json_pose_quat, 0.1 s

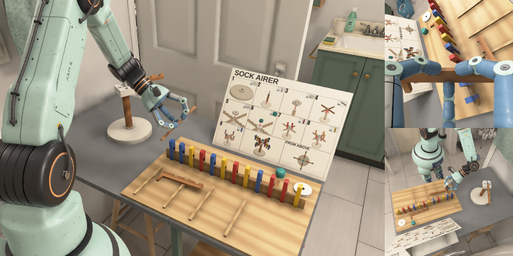R 421 -206 1009, -26 -74 -61, -17 66 -73, 23, tips 0 -21 132, 17 9 131, -17 10 132. Base. Camera -402 -337 1540, 83 10 -55, 12 -99 0
{"arm": {"position": [0.421, -0.206, 1.009], "rotation": [0.156, 0.025, -0.898, 0.410], "gripper": 0.023, "thumb": [0.000, -0.021, 0.132], "index": [0.017, 0.009, 0.131], "middle": [-0.017, 0.010, 0.132]}, "base": [0.000, 0.000, 0.000]}

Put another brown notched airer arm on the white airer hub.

{"arm": {"position": [0.460, -0.158, 1.024], "rotation": [0.140, 0.203, -0.846, 0.473], "gripper": 0.008, "thumb": [0.000, -0.017, 0.130], "index": [0.010, 0.006, 0.128], "middle": [-0.010, 0.006, 0.128]}}
